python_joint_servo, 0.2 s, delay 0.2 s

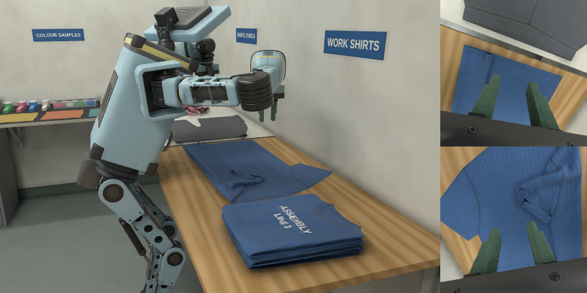R joints 120 57 -81 120 -81 99 -26, 422 -255 255, 1 1 -100, -100 0 -1, 36. L joints -40 110 85 133 -75 99 -20, 355 306 280, 5 5 -100, 99 12 5, 36. Torso joints 426. Base. Camera -163 -1523 588, 29 91 -30, 95 -30 -1
right.servo_j([2.101, 0.999, -1.418, 2.100, -1.408, 1.733, -0.449])
right.gripper.move(0.036)
left.servo_j([-0.698, 1.913, 1.478, 2.325, -1.302, 1.728, -0.348])
left.gripper.move(0.036)
torso.move(0.426)
base.move(0.000, 0.000, 0.000)

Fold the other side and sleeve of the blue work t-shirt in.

right.servo_j([2.100, 0.999, -1.419, 2.101, -1.409, 1.733, -0.449])
left.servo_j([-0.520, 1.836, 1.276, 2.305, -1.333, 1.726, -0.360])
